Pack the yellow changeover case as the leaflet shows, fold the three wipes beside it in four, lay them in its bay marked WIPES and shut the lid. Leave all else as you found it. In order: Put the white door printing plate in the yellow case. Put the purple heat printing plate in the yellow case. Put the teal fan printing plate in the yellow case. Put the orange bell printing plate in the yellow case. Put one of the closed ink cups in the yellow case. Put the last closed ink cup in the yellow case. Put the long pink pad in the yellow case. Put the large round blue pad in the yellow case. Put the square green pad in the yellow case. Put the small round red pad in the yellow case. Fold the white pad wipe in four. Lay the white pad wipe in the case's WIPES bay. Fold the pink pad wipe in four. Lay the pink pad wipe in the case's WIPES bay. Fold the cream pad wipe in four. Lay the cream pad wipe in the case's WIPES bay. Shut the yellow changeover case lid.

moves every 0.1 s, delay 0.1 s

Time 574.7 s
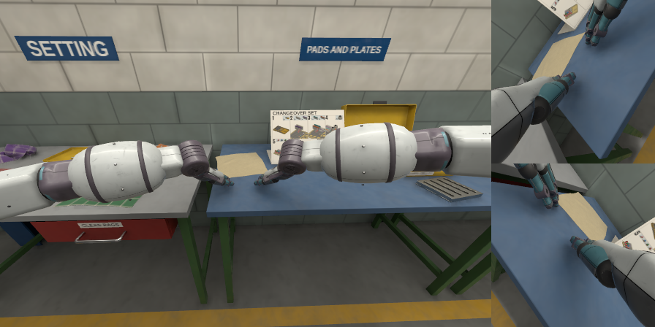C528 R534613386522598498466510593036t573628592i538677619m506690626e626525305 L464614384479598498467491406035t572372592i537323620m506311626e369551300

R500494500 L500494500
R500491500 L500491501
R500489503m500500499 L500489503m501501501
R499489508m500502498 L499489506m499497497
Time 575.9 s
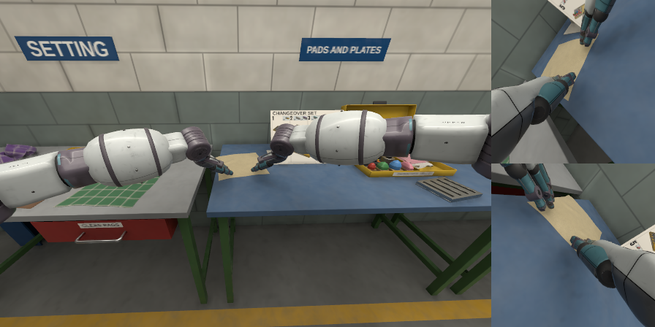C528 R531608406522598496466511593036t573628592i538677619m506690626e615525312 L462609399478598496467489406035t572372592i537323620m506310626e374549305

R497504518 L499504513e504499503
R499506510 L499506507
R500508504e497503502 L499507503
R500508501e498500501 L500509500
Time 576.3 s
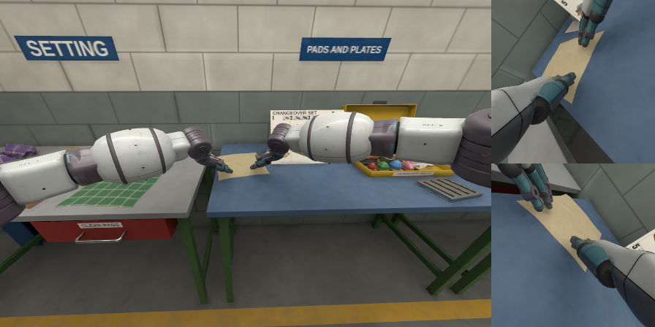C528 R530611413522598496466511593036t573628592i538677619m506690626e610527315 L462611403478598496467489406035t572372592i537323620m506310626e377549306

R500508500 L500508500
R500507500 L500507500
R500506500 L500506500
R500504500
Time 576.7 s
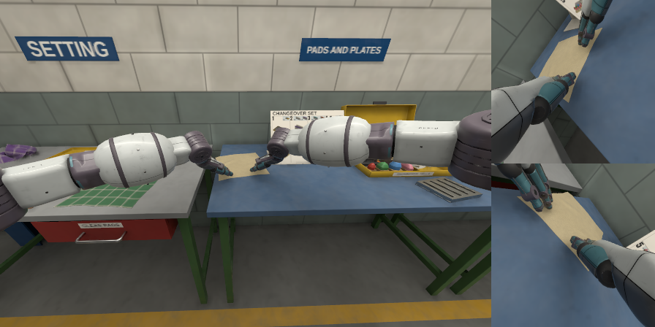C528 R530614413522598497465510593036t573628592i538677619m506690626e610529316 L462614404479598497467490406035t572372592i537323620m506310626e377551306

L499503500
Rm500499500
hold
L500502500499500500500
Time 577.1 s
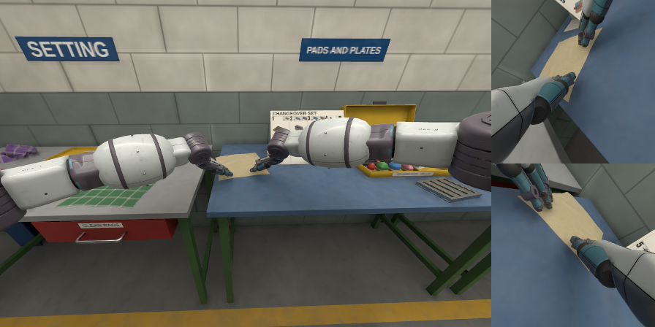C528 R530614413522598498465510593036t573628592i538677619m506690625e610529316 L462614404479598498467490406035t572372592i537323620m506310625e377551306

hold
R500501499m501498502 L500502499m501501501
R500501497 L500501497
R501501495 L501501496m501502502
R501501495 L501501496i501500500
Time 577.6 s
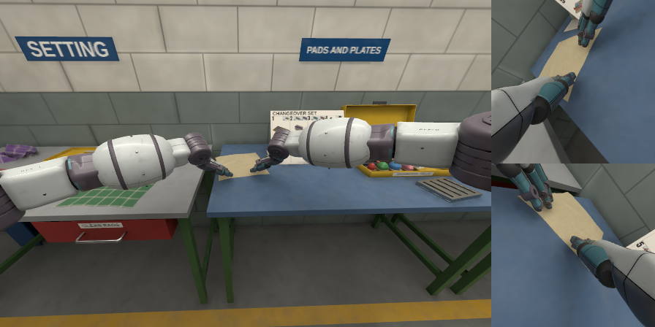C528 R530614413521598498466510593036t573628592i537678619m506690625e610529316 L462615403479598498467491406036t572372592i537322619m506309624e376551306

R501501495m501498503 L501501496
R501501495 L500501496m501503503
R501501495 L500501496
R500501495i500499501 L500501495i500501500
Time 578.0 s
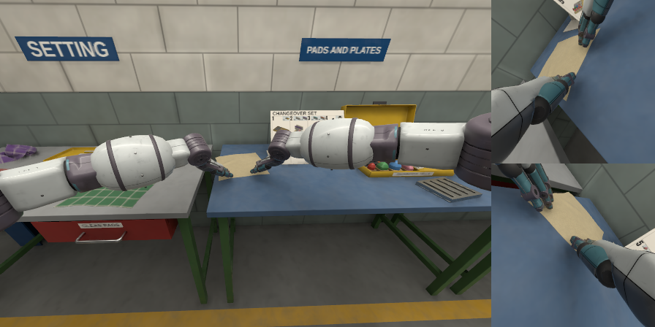C528 R530614410521598498465510593036t573628592i537678619m506691624e612529315 L462615401479598498467491406036t572372592i538322619m506310624e375552305

R500501495m501497504 L501501495
R501500495 L501501496m501503504
R501501495 L500501496
R501501496 L500501496
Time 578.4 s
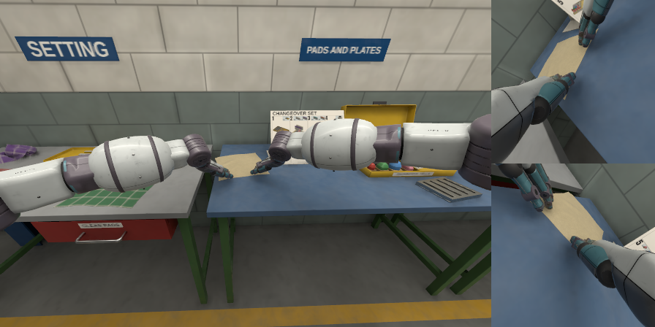C528 R530614408521598498466510593036t573628592i537677619m506690625e613529314 L462614399479598498467491406035t572372592i538323619m506310624e375552305

R500501495 L501501495
R500501495m501496504 L501501495m502504505
R500501495 L500501496
R501501495m501496504 L500501496
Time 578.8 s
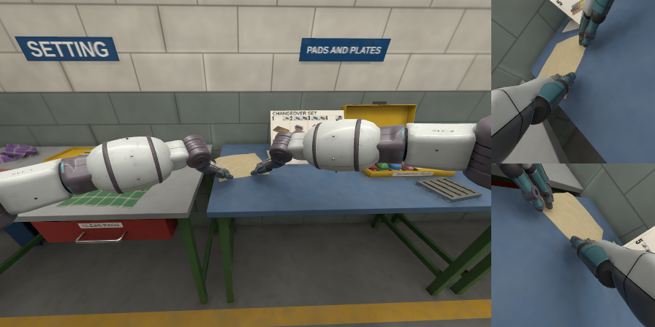C528 R531614406521598498466509593036t573628592i537677620m506690625e615528313 L463614397479598498467491406035t572372592i538323619m506310625e374552304

R501501495 L500501496
R501501496 L500501495
R501501496e501497499 L501501495m502505505
R501501495e501497499 L501501496
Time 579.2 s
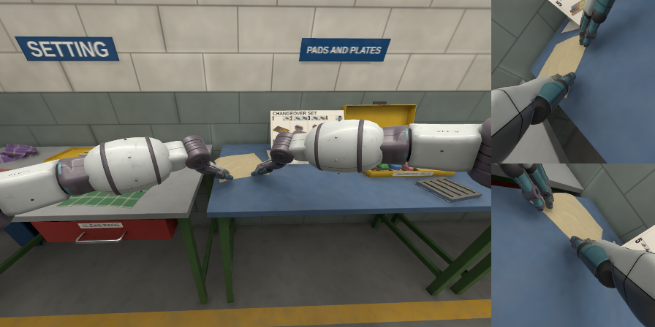C528 R531614405521598498466509593035t573628592i537677620m506689626e616528312 L463614396479598498467491406035t572372592i538323619m506310625e373552303

R500501495e501498499 L500501496
R500501495e501497499 L500501496
R501502495 L500502495
R501502495 L501502495e498497499
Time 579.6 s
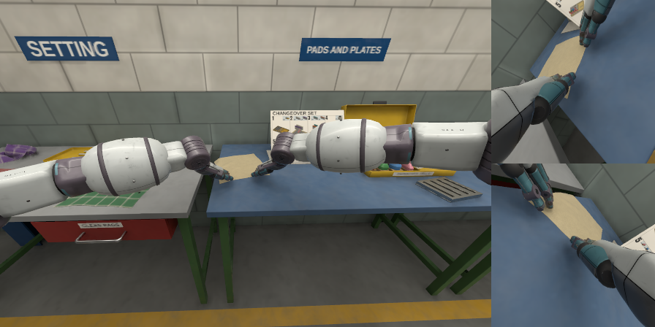C528 R531614402522598498466509593035t573628592i537677620m506689626e617527312 L463614394479598498467491406035t572372592i538323619m506311626e372552303

R501501495 L501501495
R501501495 L501501496
R500501495 L500501496
R500501495 L500502496
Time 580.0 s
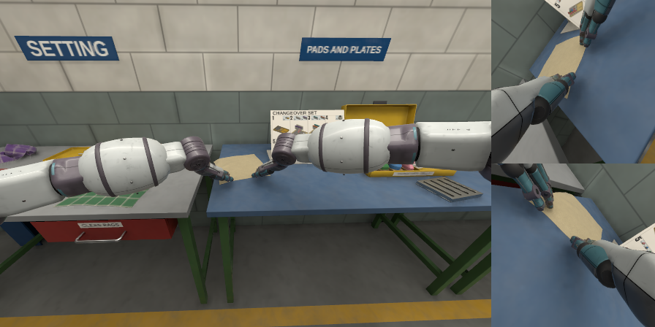C528 R531613400521598498466509593035t573628592i537677620m506689626e618526311 L463614392479598498467491406035t572372592i538323619m506311626e371551302

R501501495 L500502495m502503504
R501501496 L500501496
R501501497i501500500 L500501497
hold
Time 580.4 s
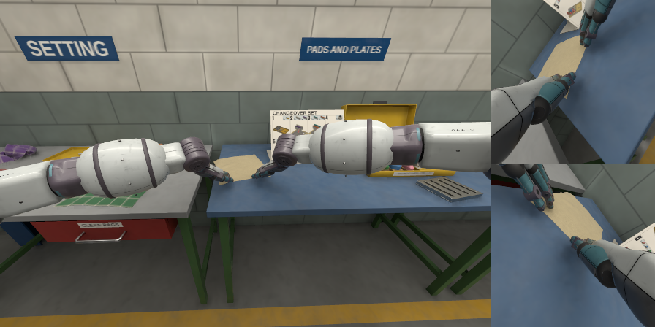C528 R532613398521598498466509593035t573628592i537677620m506689626e619526310 L463614390479598498467491406035t572372592i538323619m506310626e371551302

hold
Rm501498503
Lm502504504
R500500500
R500498501
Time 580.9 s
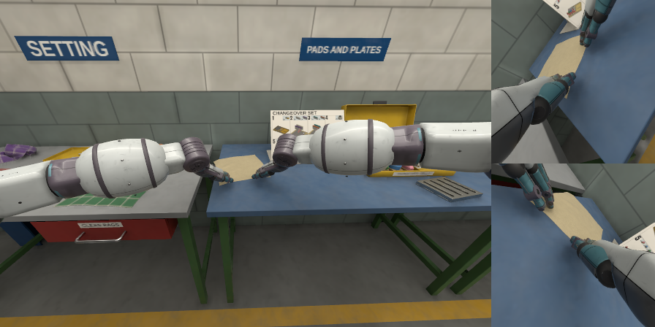C528 R532613398521598498466509593036t573628592i538677619m506690626e619526310 L463614390479598498467491406035t572372592i538323619m506311626e371551302

R500495501i499500500
R500492501
R499490502m499500500
R497490504m499501498
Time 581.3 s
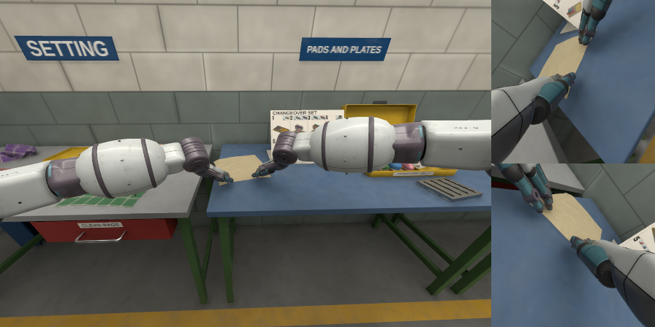C528 R532610398522598497466510593035t573628592i537677619m507688628e619525310 L463614390479598498467491406035t572372592i538323619m506311626e371551302

R494493509m499502497
R492496514e488497507
R490499517e485499509 Lm502503503
R489499518e483500510
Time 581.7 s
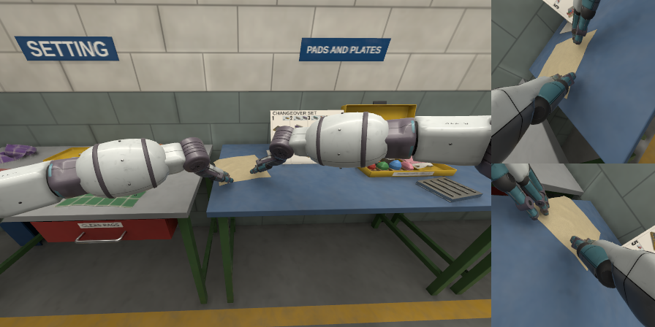C528 R528608404522598497465511593035t573628592i537677619m506690626e614525313 L463614390479598498467491406035t572372592i538323619m507311626e371551302

R490501517e485502509
R491502515e487503508
R493505511e490505506
R496509506e494505504 Lm501503503
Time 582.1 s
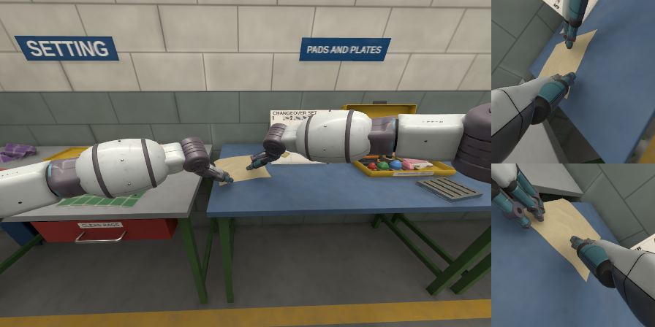C528 R525609410522598497465511593036t573628592i537677619m506690626e608526316 L463614390479598498467491406035t572372592i538323619m507311626e371551302

R499510503
R500510501
R500507501 Lm501503504
R500505500
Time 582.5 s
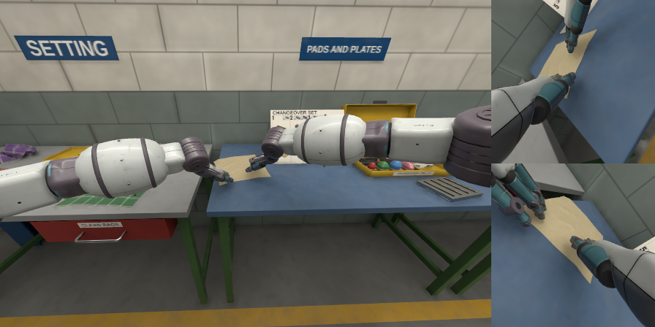C528 R524612410522598497466511593036t573628592i537677619m506690626e608527317 L463613390479598498467491406035t572372592i538323619m507311626e371551301

hold
R500502500
Rm501499501
hold
Rm501499502
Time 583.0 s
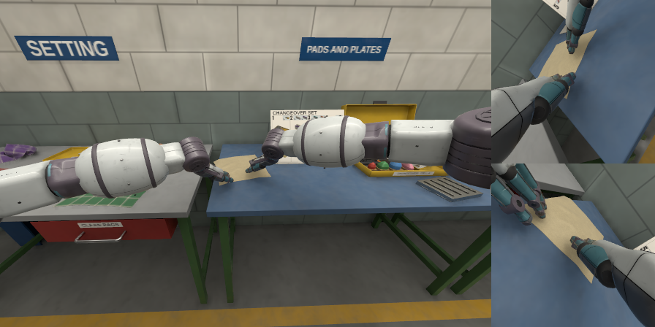C528 R524613410522598498466510593036t573628592i537677619m506690625e608528317 L463613390479598498467491406035t572372592i538323619m506311626e371551302

R500501499
R501501497 L500502499m501502503
R502501493 L500502498
R504501490m502498502 L501501497
R505501487m502497503 L501501496
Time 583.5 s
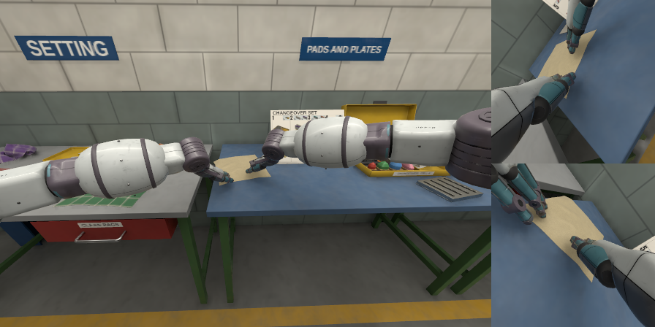C528 R525613409522598498466510593036t573628592i537677619m506691625e609528316 L464613390479598498467491406035t572372592i538323619m506310626e371551301

R506501486e510497494 L502501494m502503503
R505501485e509495494 L502501494
R505501485m500497503 L502501494m502504503
R505501485 L501501495
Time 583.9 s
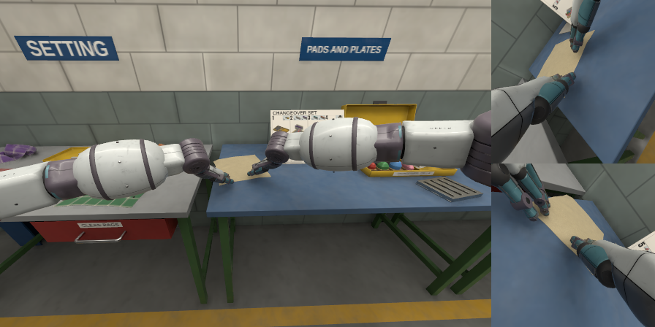C528 R527614403521598498465509593036t573628592i537677619m507690625e613527314 L464614388479598498467491406035t572372592i538323619m506310626e370551301

R505502485 L501502495
R505501486 L501501495
R505501486 L502501494
R505501486m500498503 L502501494
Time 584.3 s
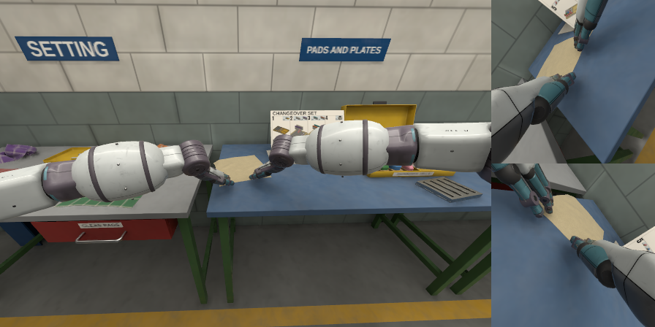C528 R529614396522598498465509593036t573628592i537677619m507690625e619527310 L465614385479598498467491406035t572372592i538323619m506311625e369552300

R505501486e509497493 L502501494m502503504
R505501486e507494494 L502501494
R505501485 L501501494
R505501486m500497504 L501501495
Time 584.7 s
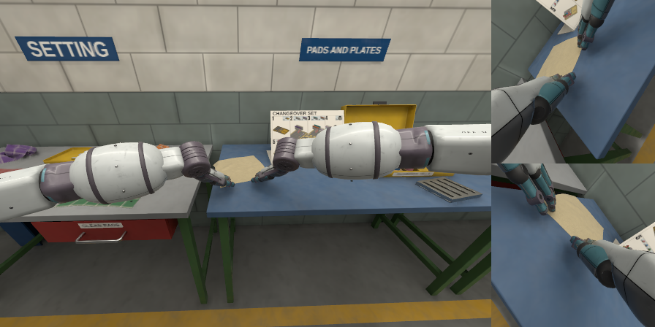C528 R531614390522598498465509593036t573628592i537677619m506690625e623526307 L465614383479598498467491406035t572372592i538323619m506310625e369552300

R505501486m500496504 L502501495m502504505
R505501486 L502501495
R505501485 L501501494
R505501485 L501501494
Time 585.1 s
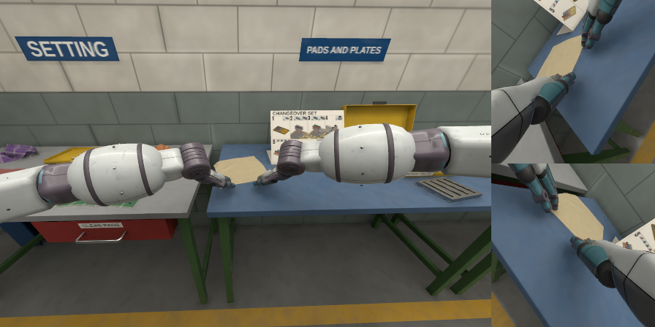C528 R533614384522598498465509593036t573628592i537677619m506690626e627526304 L466614381479598498467491406035t572372592i538323619m506310625e368552299

R505501485m501497503 L501501495
R506501485e508498493 L502501495
R506501486e506497494 L502501494m502505505
R504501487e506498494 L501501494e499497500
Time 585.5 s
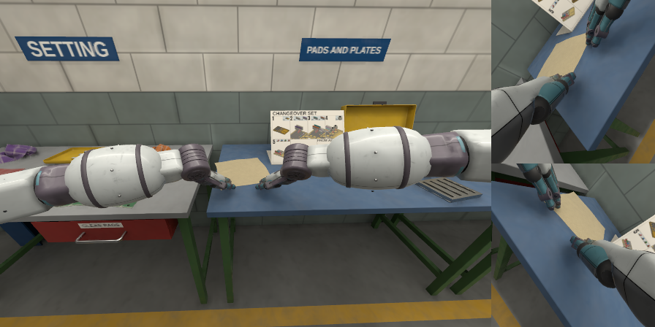C528 R535614379522598498465509593036t573628592i537677619m506689626e630526302 L467615379479598498467491406035t572372592i538323619m506310625e368552299

R504502488e506500495 L500501496
R503500492m501497504e504497496 L500500497m503505506
R502501495
L500502499
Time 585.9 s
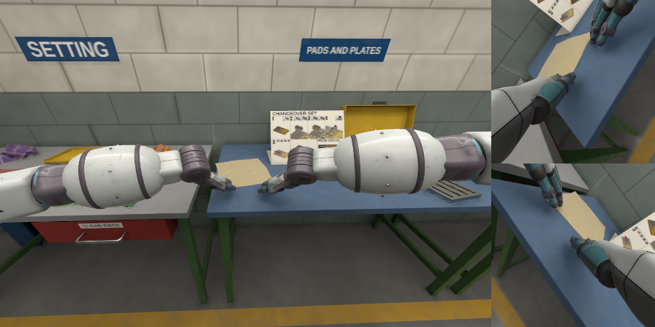C528 R537613374521598498465509593035t573628592i537677619m506689626e633525299 L467614377479598498467491406035t572372592i538323619m506311626e367551299

Rm501497503
Lm502503503
hold
hold
R500499500 L500500500m502502503
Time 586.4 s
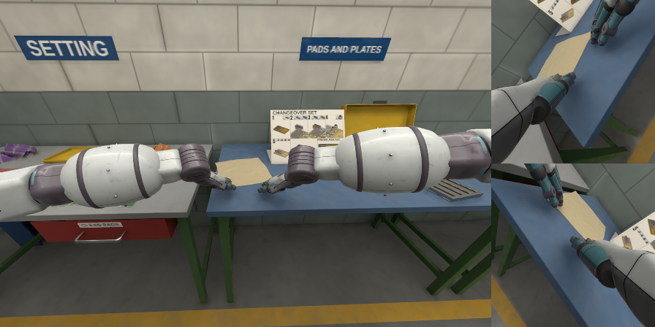C528 R537613373522598498466510593035t573628592i537677619m506689626e633524299 L467613377479598498467491406034t572372592i538323619m507311627e368551299

R500496500 L500497500
R500490500 L500491500m501502502
R500486500m500500501 L501486500
R501483499500500501500m499502498 L502482502499502500500m499499498
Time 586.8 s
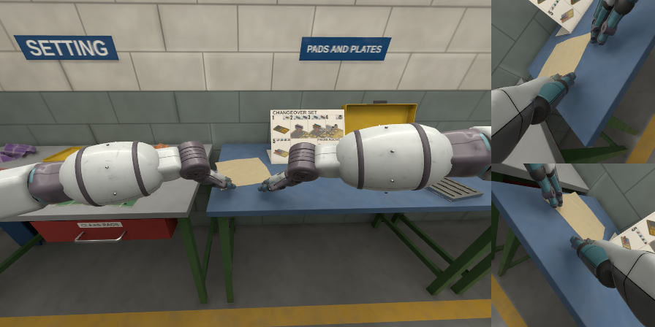C528 R537610373522598497465510593034t573628592i537677619m507687628e633523298 L467611376479598497467490406033t572372592i538323619m508313629e368550299

R502482498501500502500 L504482504499504499500m499497497e501490501
R505483497503499503500 L509485509499508498500m499497497e505491504
R507486495505498504500m500501499 L514489513499511498500
R508490494506498506500 L517492516499513497500
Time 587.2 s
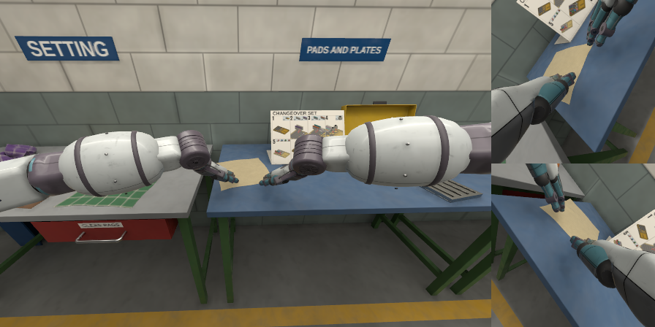C528 R538604372519598501464506593035t573628592i537677619m506689626e636522296 L470605379480598498459489409035t572372592i538323619m507310626e369547300

R509490494506499506500 L519492518499514496500
R509490493507499506500 L519493518499515496500
R508489493507498506500 L519493518499516496500
R508489493507498507500 L519493519499516496500
